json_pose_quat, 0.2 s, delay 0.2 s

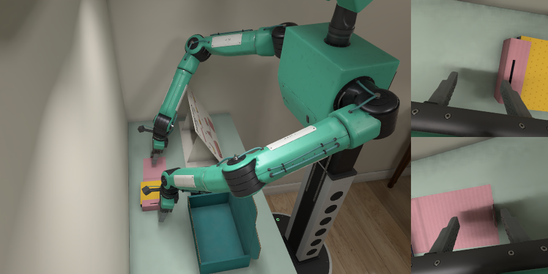R 626 -356 32, 28 0 -96, -16 -99 -5, 68. L 657 -24 41, 27 -9 -96, -18 -98 4, 70. Base. Camera 743 778 1114, -24 -72 -65, -95 30 2
{"right": {"position": [0.626, -0.356, 0.032], "rotation": [0.011, -0.986, 0.084, -0.143], "gripper": 0.068}, "left": {"position": [0.657, -0.024, 0.041], "rotation": [0.033, 0.986, -0.087, 0.140], "gripper": 0.070}, "base": [0.000, 0.000, 0.000]}

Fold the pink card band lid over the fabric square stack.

{"right": {"position": [0.615, -0.425, 0.039], "rotation": [-0.011, -0.987, 0.080, -0.141]}, "left": {"position": [0.657, -0.021, 0.035], "rotation": [0.022, 0.986, -0.088, 0.139]}}
